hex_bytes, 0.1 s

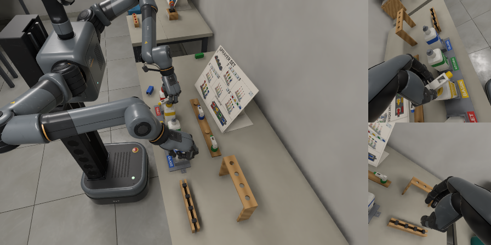R -11 636 402, 0 100 0, 100 0 7, 28, tips 16 24 123, 26 69 124, 6 69 124, -13 40 66. L -75 758 792, -14 97 21, -55 -25 80, 13, tips 17 -32 123, 25 -61 125, 6 -61 124, -13 -41 58. Base. Camera 1720, 0 76 65, 100 0 0

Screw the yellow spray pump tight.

800800800800800800B5080080080080080080080080080080080080080080080080A763A54FFF800800800800800800800800800800800800800800800
